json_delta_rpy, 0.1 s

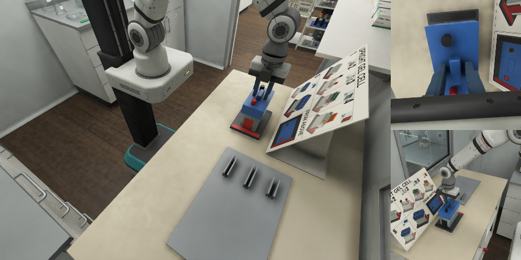R 555 -1 140, 0 0 -100, 100 -1 0, 29. Base. Camera 619 -564 550, -33 56 -76, 86 51 0

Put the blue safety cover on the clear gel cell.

{"arm": {"position": {"x": 0.0, "y": 0.0, "z": 6.0}}}
